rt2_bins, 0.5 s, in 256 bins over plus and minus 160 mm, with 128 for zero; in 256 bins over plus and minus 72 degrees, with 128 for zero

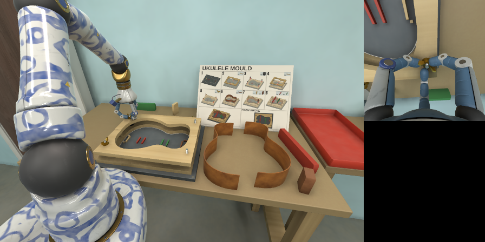R 527 125 70, 0 0 -100, 59 81 0, 17, tips 0 -17 135, 18 8 135, -12 7 133. Base. Camera -117 -280 463, 84 20 -51, 21 -98 -4

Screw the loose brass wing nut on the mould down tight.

0 130 124 129 128 128 123 255 128 133 128 130 129 128 128 128 128 128 128 128
